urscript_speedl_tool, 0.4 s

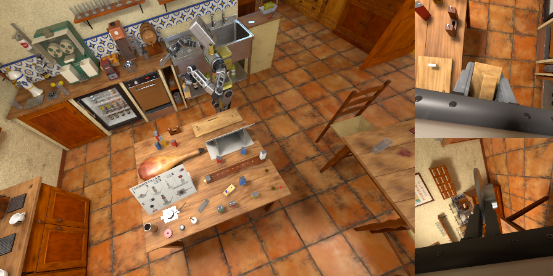R -576 1005 1683, -83 48 -30, 45 88 16, 7. L -356 1042 1222, -49 87 -10, -21 0 98, 34. Base. Camera 1421, -12 83 54, 99 14 0

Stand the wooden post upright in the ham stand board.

speedl(in_tool([0.002, 0.001, -0.002, 0.00, 0.00, 0.00]), a=5) # right
rq_move(255) # right
speedl(in_tool([0.001, 0.001, 0.001, 0.00, 0.00, 0.00]), a=5) # left
rq_move(200) # left
set_base([0.127, 0.008, 0.310])
